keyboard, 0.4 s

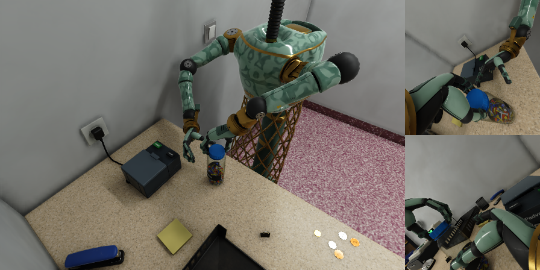R -12 593 515, 70 0 -71, -71 0 -70, 81, tips 13 -10 103, 18 89 104, 3 90 105. L 33 540 471, 0 100 1, 100 0 -2, 42, tips 13 -13 104, 18 -67 105, 3 -68 105. Camera 1615, -2 71 71, 100 2 0

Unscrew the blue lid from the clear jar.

R> d17 f1 s17 L> x15
